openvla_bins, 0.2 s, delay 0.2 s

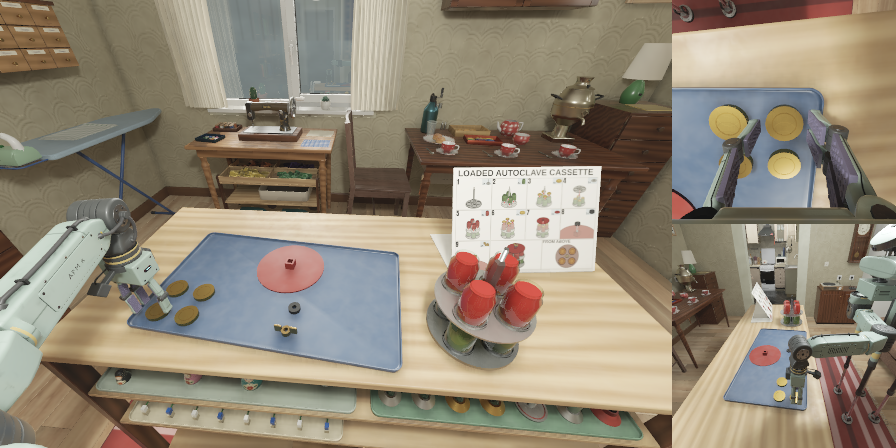R -438 190 635, 0 83 57, -99 -10 14, 59. Base. Camera 558, 0 -82 -57

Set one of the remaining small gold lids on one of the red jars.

128 131 131 128 128 128 124 128 128 128
